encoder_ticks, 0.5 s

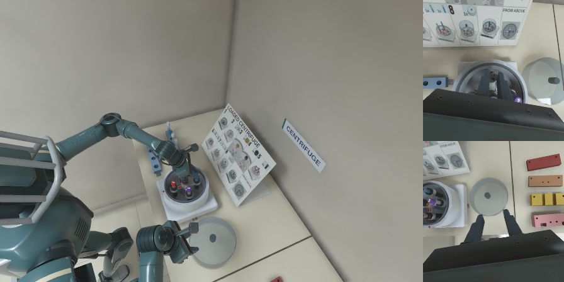R joints 102 71 -78 133 -97 90 62, 409 -263 250, 50 0 -87, -1 -100 0, 43. L joints 89 20 -83 89 -115 75 48, 577 4 175, 49 -20 -85, -38 -92 0, 16. Torso joints 346. Base. Camera 300 -518 1050, 37 55 -75, 85 -52 3
3214,2858,1157,3562,939,3075,2750,43,3057,2275,1106,3057,743,2897,2594,16,346,0,0,2048

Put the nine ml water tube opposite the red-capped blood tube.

3214,2858,1157,3562,939,3075,2750,43,3050,2273,1102,3056,736,2890,2596,36,346,0,0,2048
